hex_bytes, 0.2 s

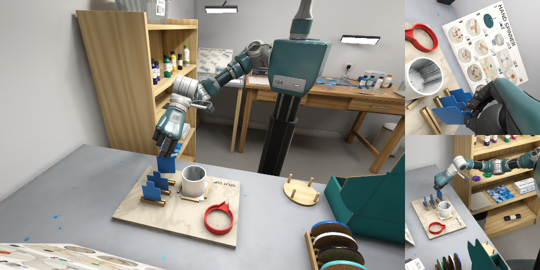R -108 354 488, -40 91 -9, 6 -8 -100, 0, tips 15 40 124, 24 52 125, 6 53 124, -9 40 59, -21 40 54. Base. Camera 1363, 2 50 86, 100 -3 0

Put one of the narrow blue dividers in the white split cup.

81882974574681B650FFF8008008008008008008008008007F480D7F17FC8027ED800800800
